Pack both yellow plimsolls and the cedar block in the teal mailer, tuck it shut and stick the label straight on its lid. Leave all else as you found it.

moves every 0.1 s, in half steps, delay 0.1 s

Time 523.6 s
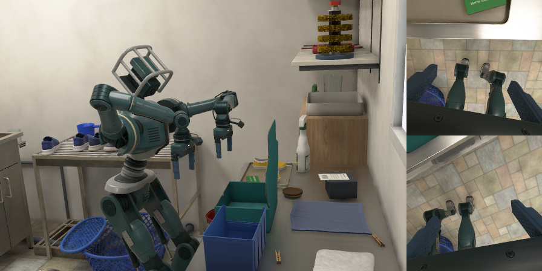C514 R476636671501600500454500411110e406556661 L519643753500600500455500411110e531592827

hold
R500496500 L500496500
R500484500e500484500 L500484500e500484500
R500468500e500466500 L500468500e500466500
R500454500e500456500 L500454500e500456500
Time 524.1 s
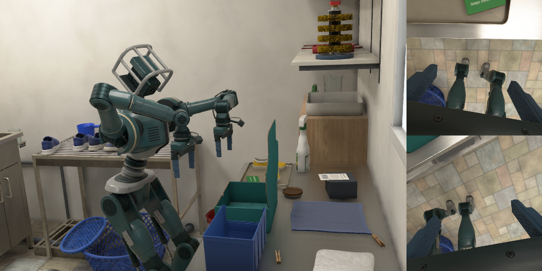C514 R476634671501600500454500411110e406555661 L519640753500600500455500411110e531591827

R500446500e497454502 L500446500e500452500
R500450500e498456501 L500450500e500454500
R500456500e500458500 L500456500e500456500
R500462500e502460499 L500462500e500460500
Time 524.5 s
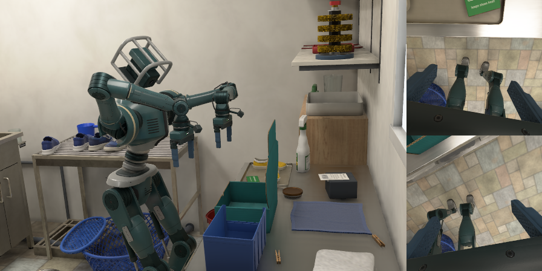C514 R476623671501600500454500411110e406545661 L519630753500600500455500411110e531581827

R500460500e500458500 L500460500e500460500
R500460500e500458500 L500460500e500460500
R500458500e500458500 L500458500e500458500
R500466500e502460499 L500464500e500460500
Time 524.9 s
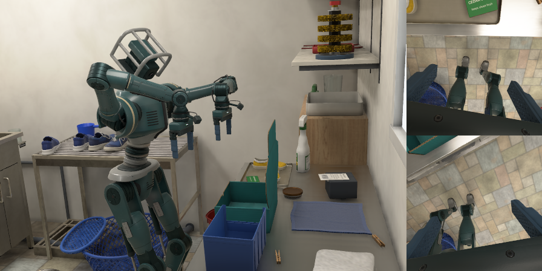C514 R476615671501600500454500411110e406536661 L519621753500600500455500411110e531573827

R500478500e503468498 L500478500e500470500
hold
hold
hold
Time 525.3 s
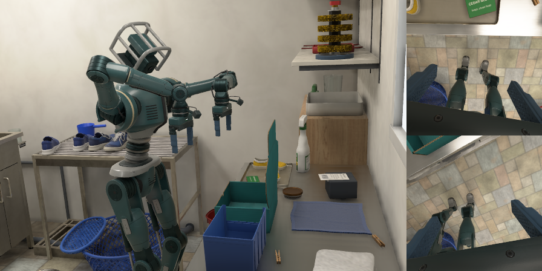C514 R476611671501600500454500411110e406530660 L519617753500600500455500411110e531566827

hold
hold
hold
B501497501
B502493502
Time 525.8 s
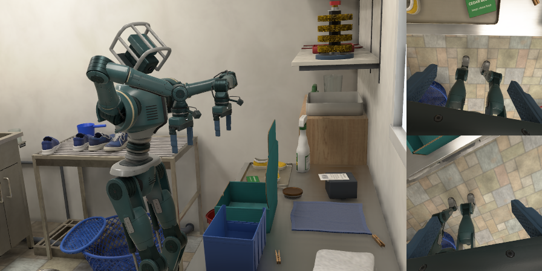C514 R476611671501600500454500411110e406530661 L519617753500600500455500411110e531567827

B503489504
B503486505
B504483506
B505480507
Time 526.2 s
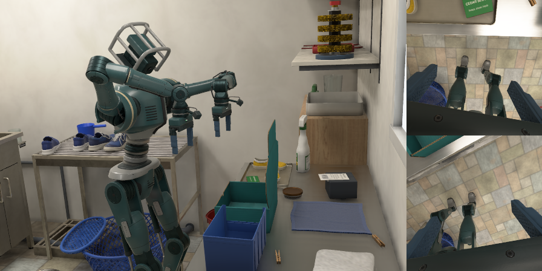C514 R477611667501600500455500411110e406530656 L518617750500600500456500410110e529567824

B507477508
B508473509
B508471509
B508468510
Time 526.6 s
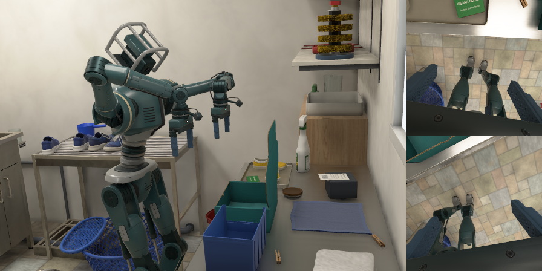C514 R477611659501600500457500410110e407530646 L517617743500600500458500409110e526567817

B509466511
B510465512
B510463513
B510462513
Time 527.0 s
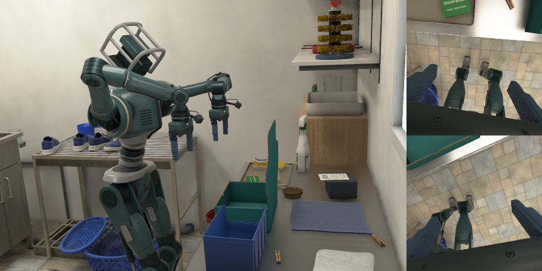C514 R478611646501600500460500408110e408530632 L515617732500600500460500408110e522567806

B511461513
B511461513
B511460514
B511460514
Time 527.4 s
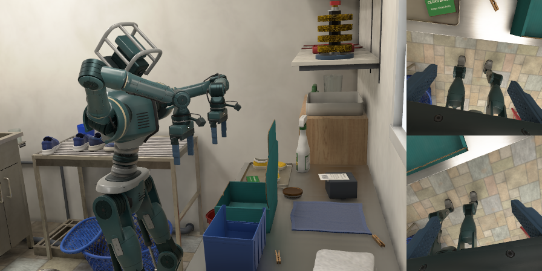C514 R479611632501600500464500407110e411530615 L513617719500600500464500407110e517567793

B511461513
B510462513
B510463513
B510464512
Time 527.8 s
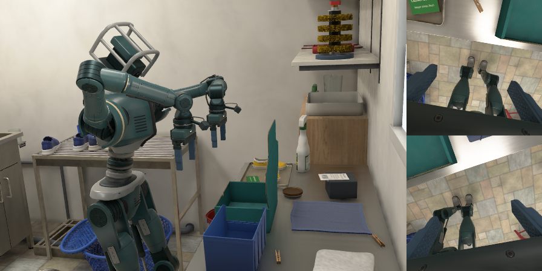C514 R482611617501600500468500405110e414530598 L512617705500600500468500405110e513567780

B509466511
B508468510
B508471510
B507474509
